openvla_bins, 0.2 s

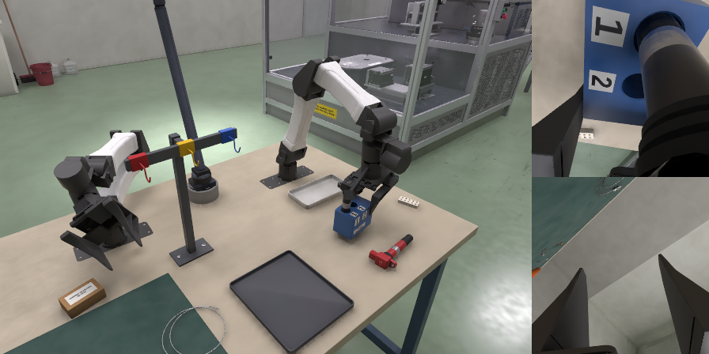R -306 167 767, 59 60 -54, 76 -63 14, 75. L 265 82 988, 13 78 62, -70 -37 61, 60. Camera 1493, -1 -86 -51

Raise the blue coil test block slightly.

128 128 128 128 128 128 255 128 136 134 127 128 127 169
